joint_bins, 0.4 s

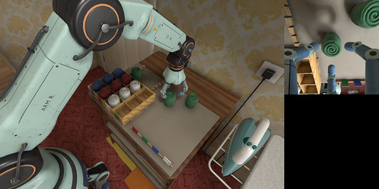R joints -5 34 85 -1 52 117, 547 48 119, 0 0 -100, -38 -93 0, 62, tips 0 -39 147, 34 19 147, -34 20 147. Torso joints 262. Base. Camera 169 -284 684, 35 54 -77, 83 -56 -1

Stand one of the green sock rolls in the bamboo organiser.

128 129 127 128 128 128 111 128 128 128 128 128 128 128 128 128 128 128 128 128
